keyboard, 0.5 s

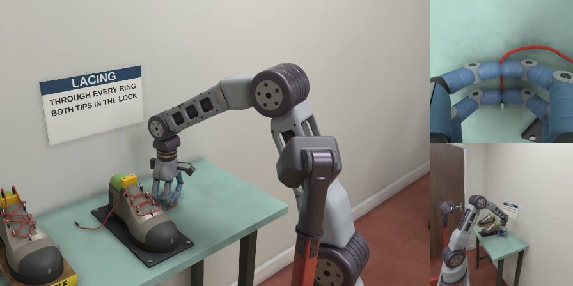R -126 701 1106, 0 100 0, -37 0 -93, 0, tips 18 -6 130, 18 5 130, -18 7 129, -18 -7 129. Base. Camera 697, 1 41 91, 100 -2 0

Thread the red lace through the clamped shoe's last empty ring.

> r15
